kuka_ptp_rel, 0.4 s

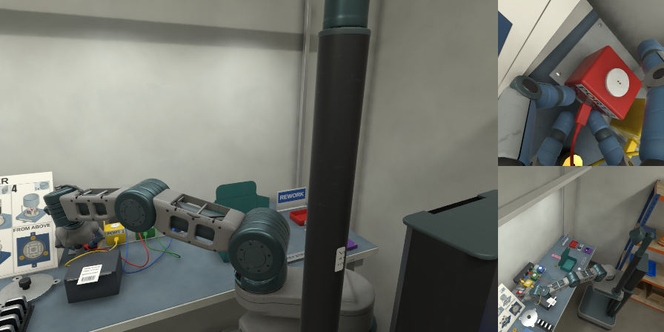R joints -57 7 70 37 40 42 107, 682 499 33, 59 -4 -81, -5 -100 1, 25, tips 0 -23 155, 93 0 157, 0 22 157, -24 0 158. Torso joints 570. Base. Camera -309 400 543, 86 -44 -27, -45 -89 0

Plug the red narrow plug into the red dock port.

PTP_REL {A1 -0.10, A2 0.18, A3 -0.21, A4 0.34, A5 -0.12, A6 -0.12, A7 0.08}
GRIP(21.2)
SET_thumb({thumb_x 0.0, thumb_y 7.3, thumb_z 2.3})
SET_middle({middle_x 0.0, middle_y -1.4, middle_z 0.8})
SET_base({forward -0.2, left 0.0, turn_left 0.05})
